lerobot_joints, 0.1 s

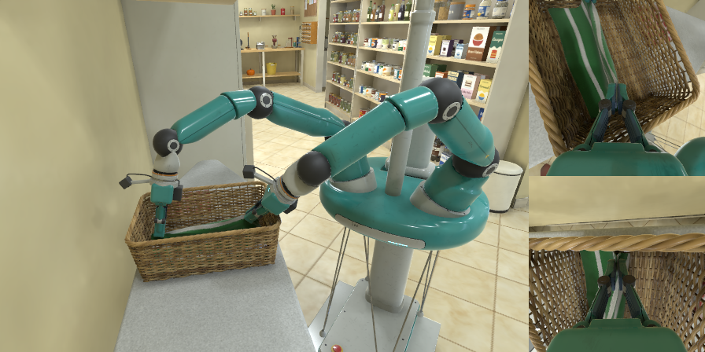R joints 20 49 53 -15 55 29, 660 -437 946, 30 -1 -95, -69 -69 -21, 3. L joints -32 57 78 35 34 -59, 523 -236 989, 6 -70 -71, -91 -34 26, 2. Torso joints 557. Camera 1051 191 1426, -73 -53 -43, -58 82 -3
{"right_j1.pos": 19.8, "right_j2.pos": 49.1, "right_j3.pos": 52.7, "right_j4.pos": -15.3, "right_j5.pos": 55.1, "right_j6.pos": 29.4, "right_grip.pos": 3, "left_j1.pos": -32.1, "left_j2.pos": 56.6, "left_j3.pos": 77.5, "left_j4.pos": 34.7, "left_j5.pos": 34.2, "left_j6.pos": -59.4, "left_grip.pos": 2, "t1.pos": 556.6}

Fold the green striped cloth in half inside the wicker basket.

{"right_j1.pos": 22.8, "right_j2.pos": 48.3, "right_j3.pos": 56.2, "right_j4.pos": -11.7, "right_j5.pos": 51.9, "right_j6.pos": 25.8, "right_grip.pos": 6, "left_j1.pos": -31.9, "left_j2.pos": 57.3, "left_j3.pos": 77.0, "left_j4.pos": 36.7, "left_j5.pos": 33.7, "left_j6.pos": -62.6, "left_grip.pos": 0, "t1.pos": 556.6}
